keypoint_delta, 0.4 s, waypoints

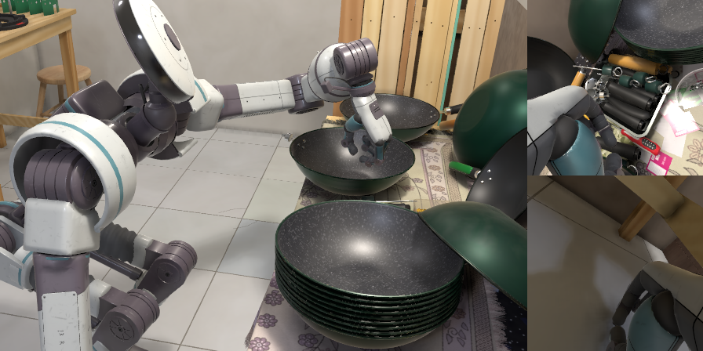R 158 1336 679, 0 99 -11, 83 -6 -55, 0, tips 24 46 133, 28 69 135, 9 55 79. L 247 611 1287, -20 92 34, -74 -37 57, 2, tips 24 -42 133, 27 -74 135, 8 -54 93. Base. Camera 1347, 1 46 89, 100 -2 0

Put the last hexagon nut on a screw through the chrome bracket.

R397481601501500501501500501t501504498i501496498m500500500 L500500500503501498496498503t500500500i500500500m500500500 B500500500
